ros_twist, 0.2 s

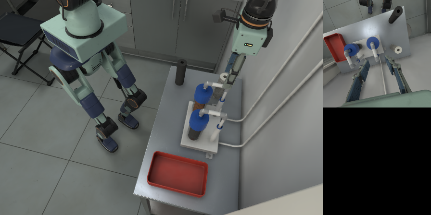R 611 80 253, 0 0 -100, -38 92 0, 56. Base. Camera 691 -380 709, -31 44 -84, 79 61 2

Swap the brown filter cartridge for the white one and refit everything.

twist: {linear: {x: 0.046, y: 0.043, z: -0.029}, angular: {x: -0.01, y: 0.00, z: 0.07}}
gripper: {position: 0.056}
cmd_vel: {linear: {x: 0.000, y: 0.000}, angular: {z: 0.00}}
